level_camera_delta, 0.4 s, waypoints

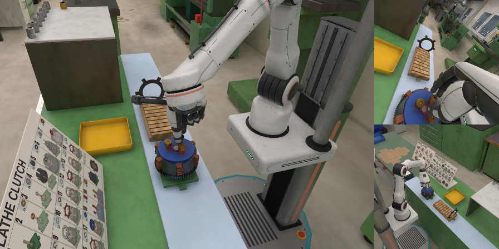R -7 513 660, 1 100 7, 8 -7 99, 27, tips 21 43 177, 34 91 178, 9 91 179, -14 57 94, -30 56 85. Base. Camera 1498, 2 59 81, 100 -4 0

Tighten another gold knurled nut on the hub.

R503508502501397501489t501506500i500494500m500494499r500500499l500501499 B500500500
